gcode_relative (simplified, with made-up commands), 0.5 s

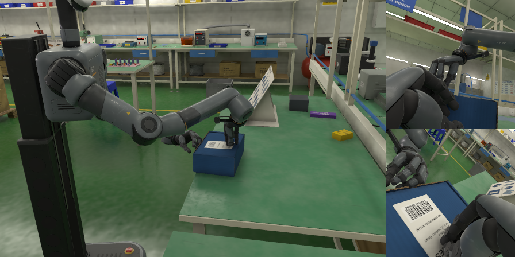R 630 -8 879, 1 9 -100, -5 99 9, 0, tips 15 43 121, 24 52 125, 6 51 124, -13 52 121. L 477 63 832, 20 -93 -31, -74 7 -67, 16, tips 17 -31 124, 25 -63 125, 6 -63 124, -14 -63 121. Base. Camera 434 -1248 1413, 4 94 -35, 100 -5 -2

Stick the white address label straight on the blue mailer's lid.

T1 G91 G1 X-23.9 Y10.8 Z-0.5
T1 M100 (thumb) 3.5 23.4 -10.0
T1 M100 (index) -1.0 -14.3 -7.2
T1 M100 (middle) 0.0 -6.7 -3.7
